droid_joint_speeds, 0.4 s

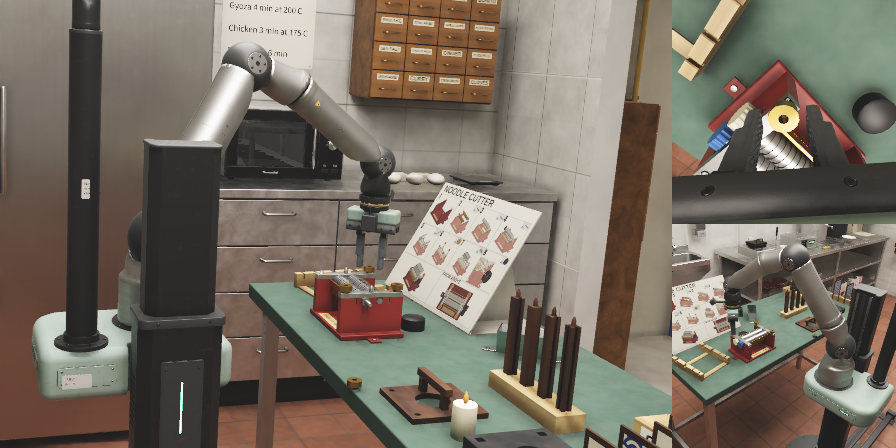R joints 55 29 -27 102 15 53 131, 164 -494 968, 0 0 -100, -64 -77 0, 36. Torso joints 510. Camera -1562 328 1407, 90 -38 -18, -38 -92 7

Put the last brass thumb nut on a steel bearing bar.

[0.19, -0.33, 0.09, 0.13, -0.22, 0.13, -1.00, 0.64, 0.000]
